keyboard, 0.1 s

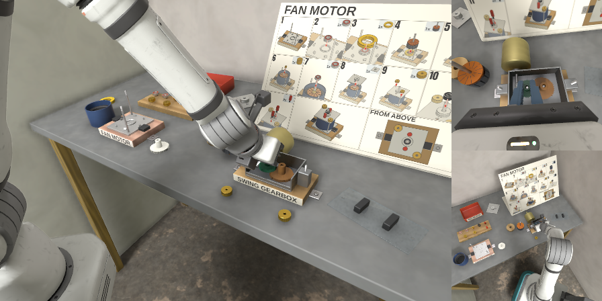R 66 402 546, 38 75 54, 82 -1 -57, 13. Base. Camera 461, -4 56 83, 100 8 0

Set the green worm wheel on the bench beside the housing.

> r9 s1 x6
